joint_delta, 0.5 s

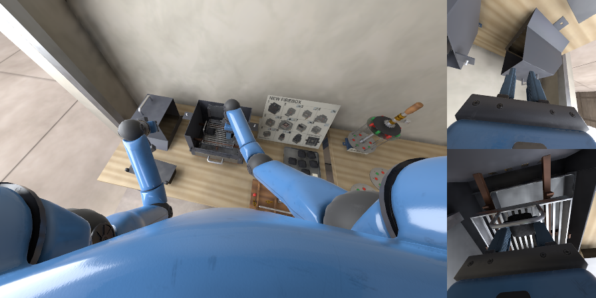R joints -15 33 63 0 -96 -59, 609 -73 151, 0 1 -100, -96 28 0, 48. L joints 13 7 125 2 -91 -2, 555 316 316, 63 11 -77, -17 99 0, 26. Torso joints 718. Base. Camera 95 -4 905, 48 -3 -88, -6 -100 0

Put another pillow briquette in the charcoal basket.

R500501489500509501515 B500500500
